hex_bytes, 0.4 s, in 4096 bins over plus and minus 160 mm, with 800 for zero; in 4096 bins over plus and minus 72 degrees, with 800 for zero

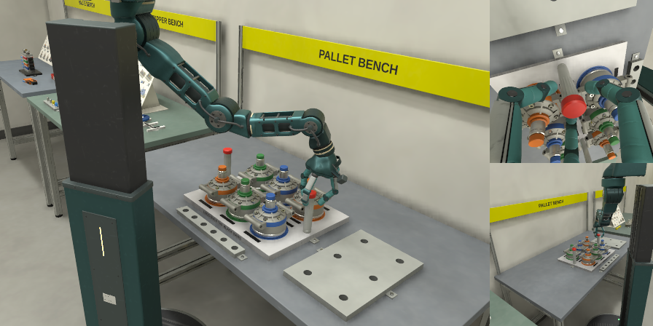R 213 644 1173, -23 97 1, -97 -23 5, 46, tips 0 -32 152, 27 16 151, -26 15 152. Base. Camera 764, 1 41 91, 100 -2 0

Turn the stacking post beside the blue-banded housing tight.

7F88D55108C0821779A5780080A80E80080080081D7ED814800800800
